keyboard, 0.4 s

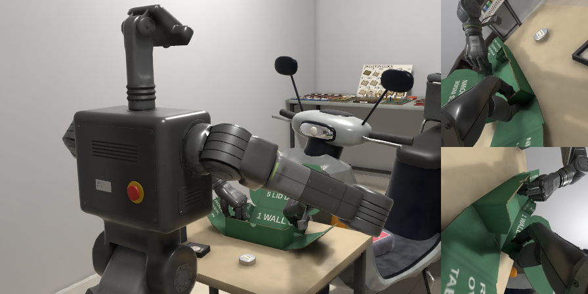R 234 588 1460, 37 77 52, -81 0 58, 0, tips 13 40 124, 23 52 125, 5 52 125, -10 41 57, -22 41 52. L 19 604 1518, 5 100 7, -82 0 57, 0, tips 14 -40 123, 24 -51 125, 7 -52 125, -10 -43 56, -22 -42 51. Base. Camera 1407, -1 22 98, 100 4 0

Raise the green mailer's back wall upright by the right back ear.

R> a9 f8 s10 i6 l4 ring 0 1 -1 little 0 0 -1
